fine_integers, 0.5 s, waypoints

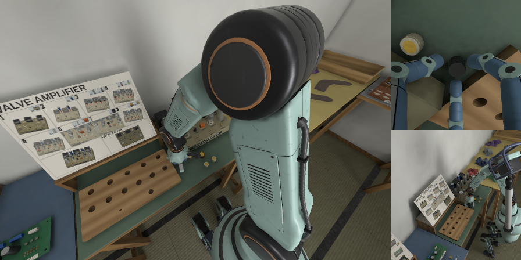R 329 82 25, -1 -1 -100, -23 97 0, 37, tips 0 -27 146, 22 13 147, -23 13 146. Base. Camera 44 170 629, 55 -34 -77, -52 -85 0
32864,8249,2480,3686,-31133,80,3701,0,-2730,14627,2216,1277,14676,-2299,1346,14640,0,0,0

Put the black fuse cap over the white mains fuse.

32866,8250,1980,3675,-31155,67,2076,0,-1973,14626,1319,747,14686,-1583,880,14644,-8,17,0
